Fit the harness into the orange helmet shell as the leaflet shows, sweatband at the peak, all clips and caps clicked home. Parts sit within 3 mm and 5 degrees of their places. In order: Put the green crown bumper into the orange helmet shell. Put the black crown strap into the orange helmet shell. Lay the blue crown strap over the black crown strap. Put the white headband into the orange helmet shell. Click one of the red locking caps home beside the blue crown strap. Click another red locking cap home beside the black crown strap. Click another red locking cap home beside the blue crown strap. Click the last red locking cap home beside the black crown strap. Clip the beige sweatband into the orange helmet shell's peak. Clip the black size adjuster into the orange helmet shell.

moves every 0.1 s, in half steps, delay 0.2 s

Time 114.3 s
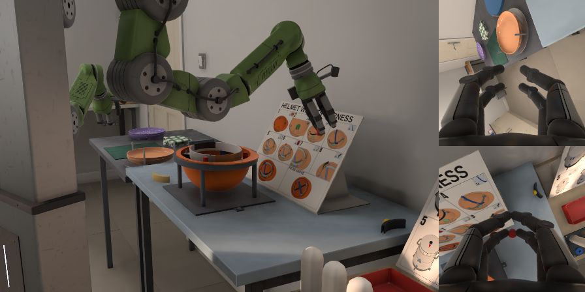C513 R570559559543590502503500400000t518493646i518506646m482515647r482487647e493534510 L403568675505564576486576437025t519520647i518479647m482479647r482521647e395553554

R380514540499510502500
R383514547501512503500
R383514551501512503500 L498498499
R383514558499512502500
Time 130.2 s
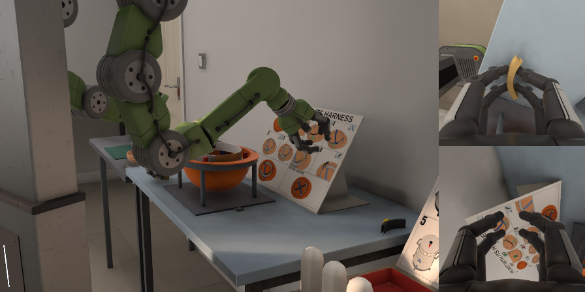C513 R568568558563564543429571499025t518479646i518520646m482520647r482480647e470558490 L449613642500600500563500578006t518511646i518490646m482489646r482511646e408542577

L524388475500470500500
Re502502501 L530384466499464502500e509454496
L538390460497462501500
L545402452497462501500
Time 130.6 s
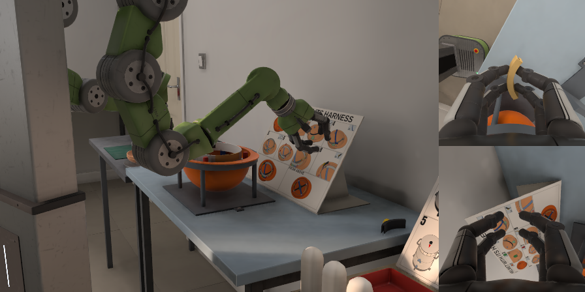C513 R568568558563564543429571499025t518479646i518520646m482520647r482480647e470558490 L452594639500600501551499586006t518511646i518490646m482489646r482511646e408537575

L557426441497462501500
L568448429497462501500
L579472419497462501500
L585486413498462499500
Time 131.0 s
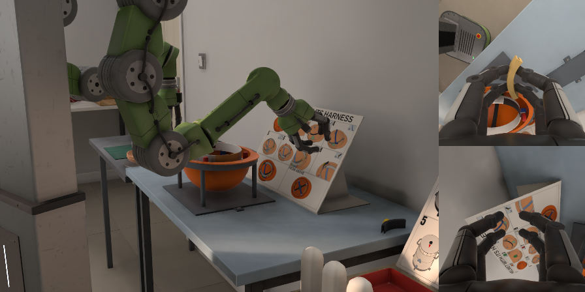C513 R568568558563564543429571499025t518479646i518520646m482520647r482480647e470558490 L462574630500600501527499596006t518511646i518490646m482489646r482511646e411529573

L587494410498462499500
L587498410498462499500
L589500411498462499500
R498498499 L589502411498462499500
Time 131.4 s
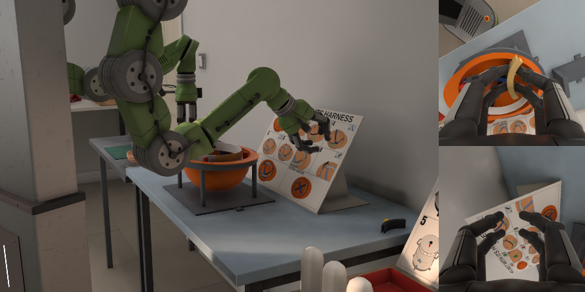C513 R568568558563564543429571499025t518479646i518520646m482520647r482480647e470558490 L479571613500600501500499600006t518511646i518490646m482489646r482511646e418529570

L585508413499464497500
L577516418501466498500
R498498499 L563522433499472497500
L547524449499478497500
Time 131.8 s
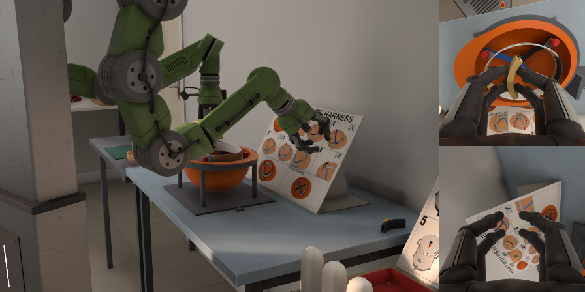C513 R568568558563564543429571499025t518479646i518520646m482520647r482480647e470558491 L497571595499600500474500596006t518511646i518490646m482489646r482511646e429531568

L527522470499486497500
L511516486
L501508498
hold
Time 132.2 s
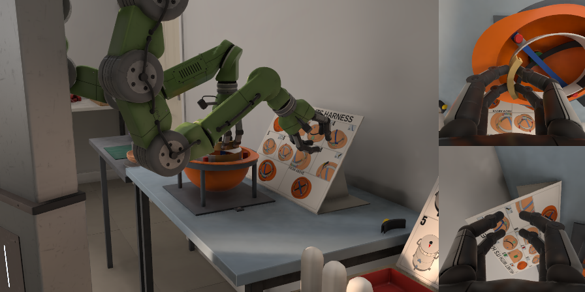C513 R568568558563564543429571499025t518479646i518520646m482520647r482480647e470558491 L508576584499600501458499591006t518511646i518490646m482489646r482511646e436535565

hold
hold
hold
hold
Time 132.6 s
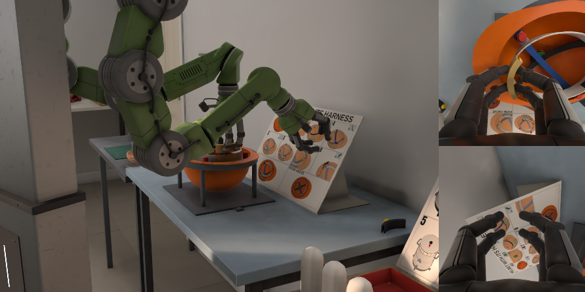C513 R568568558563564543429571499025t518479646i518520646m482520647r482480647e470558491 L508577583500600500458500591006t518511646i518490646m482489646r482511646e436536565

hold
L496498500
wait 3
L496500500499498502500
L494502499499496502500
L494506499499496502500i499536477m499536477r499464477
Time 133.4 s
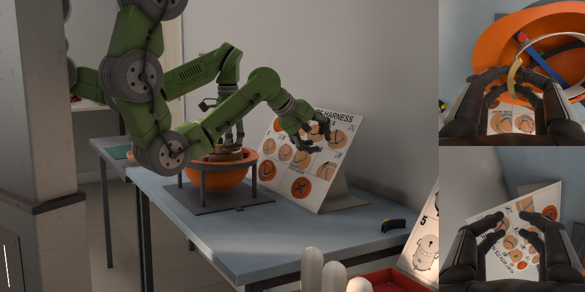C513 R568568558563564543429571499025t518479646i518520646m482520647r482480647e470558491 L508577583500600500458500591006t518511646i518490646m482489646r482511646e436536565

L496508500i499536477m499536477r499464477
L497510501i499536477m499536477r499464477
L498510499i499536477m499536477r499464477
L497510498i499536477m499536477r499464477e499500502
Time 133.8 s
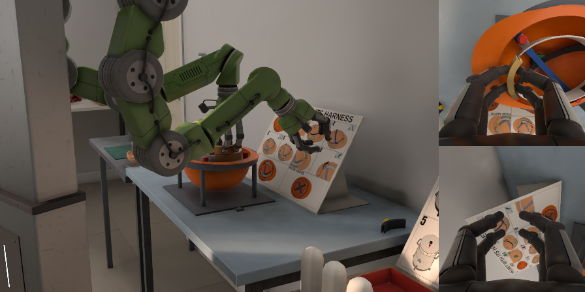C513 R568568558563564543429571499025t518479646i518520646m482520647r482480647e470558491 L508579583499600500456500590006t518511646i518490646m482489646r482511646e436536565

L497510498i499536477m499536477r499464477e499500502
L496512500i499536477m499536477r499464477e499504502
L496512500i499536477m499536477r499464477e499508502
L497510498i498536477m498536477r498464477e499506502
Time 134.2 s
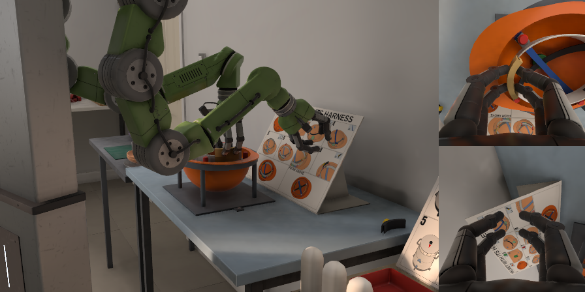C513 R568568558563564543429571499025t518479646i518520646m482520647r482480647e470558490 L508581583499600500456500590006t518511646i518490646m482489646r482511646e436536565

L497510498t502475486i498536477m498536477r498464477e497504501
L497510498i498536477m498536477r498464477
L496510500i498536477m498536477r498464477
L497510498i498536477m498536477r498464477
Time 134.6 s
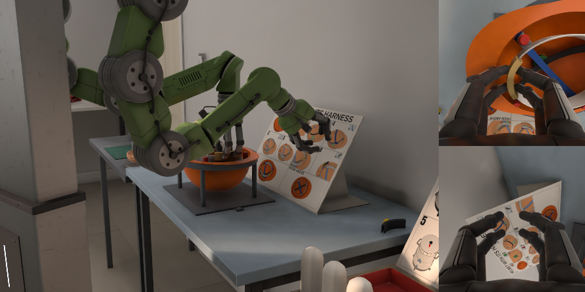C513 R568568558563564543429571499025t518479646i518520646m482520647r482480647e470558491 L508583583499600500456500590006t518511646i518490646m482489646r482511646e435538565

L494514499i498536477m498536477r498464477
L494518499i498536477m498536477r498464477
L492522498i498536476m498536477r498464476
L492522498i498536476m498536477r498464476
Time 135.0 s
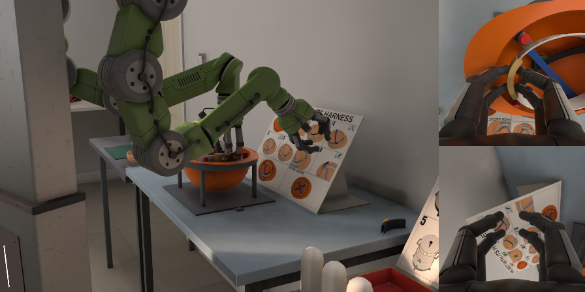C513 R568568558563564543429571499025t518479646i518520646m482520647r482480647e470558491 L507584583499600500456500590006t518511646i518490646m482489646r482511646e435538565

Lt500475485
hold
hold
L500500500500500500500
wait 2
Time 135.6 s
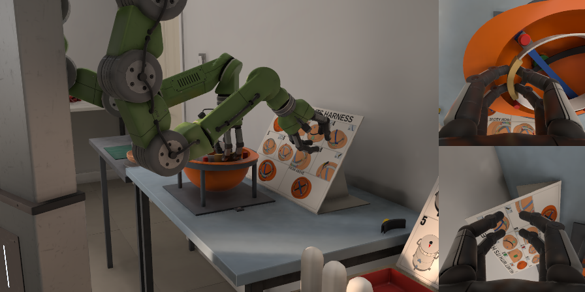C513 R568568558563564543429571499025t518479646i518520646m482520647r482480647e470558491 L507585583500600500456500590005t518511645i518490645m482489645r482511645e435539565

hold
hold
L498498499
hold
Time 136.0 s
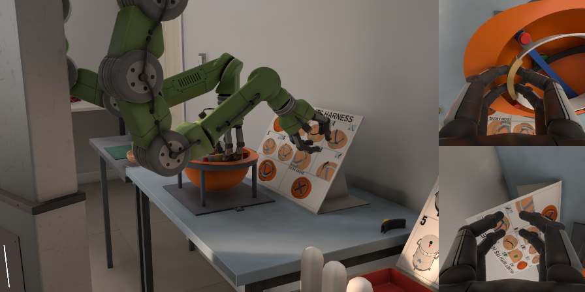C513 R568568558563564543429571499025t518479646i518520646m482520647r482480647e470558491 L508585583500600500456500590005t518511645i518490646m482489645r482511646e435539565

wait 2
L496500500t501479490i500530483m500530483r500470483
L494508499t500492497i500513495m500512495r500487495
L490518497499500502500t500501500i500500501m500500501r500500501
L489520498i500499500m500499500r500501500
